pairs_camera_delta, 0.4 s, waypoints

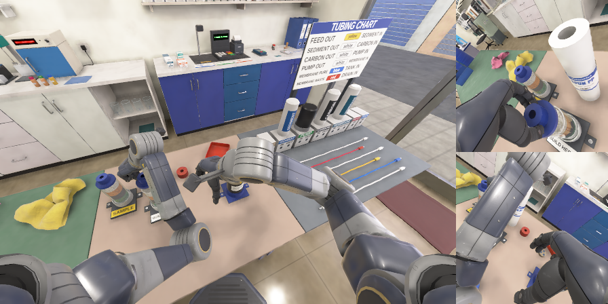R -60 105 458, -16 75 64, -52 -62 59, 83, tips 15 -2 125, 23 96 125, 6 96 125, -10 40 66, -21 39 60. L -330 96 590, 0 70 72, 98 14 -14, 34, tips 15 -21 124, 24 -70 126, 6 -70 126, -10 -43 56, -22 -42 51. Base. Head 0 46. Camera 1593, 0 -70 -72

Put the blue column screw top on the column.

R: position x=+0 y=+0 z=+0 grip=+1 thumb thumb_x=+0 thumb_y=+0 thumb_z=+0 index index_x=+0 index_y=+0 index_z=+0 middle middle_x=+0 middle_y=+0 middle_z=+0 ring ring_x=+0 ring_y=+0 ring_z=+0 little little_x=+0 little_y=+0 little_z=-1 | L: position x=-1 y=+8 z=+9 grip=-15 thumb thumb_x=+1 thumb_y=-17 thumb_z=-4 index index_x=+0 index_y=+10 index_z=-3 middle middle_x=+0 middle_y=+8 middle_z=-3 ring ring_x=+0 ring_y=+0 ring_z=+0 little little_x=+1 little_y=+0 little_z=+0 | base forward=+0 left=+0 turn_left=+0.0
